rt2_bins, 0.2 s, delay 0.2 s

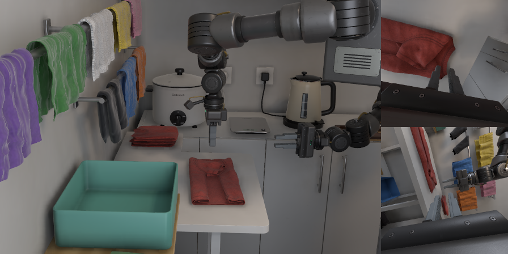R 300 -38 80, 83 56 0, 0 0 100, 20. L 501 60 77, 0 0 -100, 46 -89 0, 20. Base. Camera -140 1589 645, 41 -86 -30, -90 -43 1

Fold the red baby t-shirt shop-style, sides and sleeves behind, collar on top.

0 128 128 128 128 128 128 210 129 128 114 130 129 128 181 128 128 128
